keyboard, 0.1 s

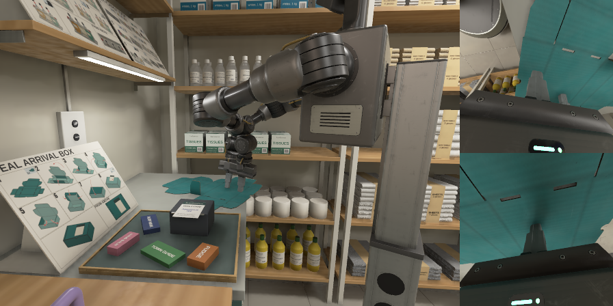R -9 379 1151, -15 95 -27, 90 2 -43, 0. L 50 350 1019, -8 98 16, -89 -15 44, 0. Base. Camera 396, 0 18 98, 100 -1 0

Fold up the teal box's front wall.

L> d15 f6
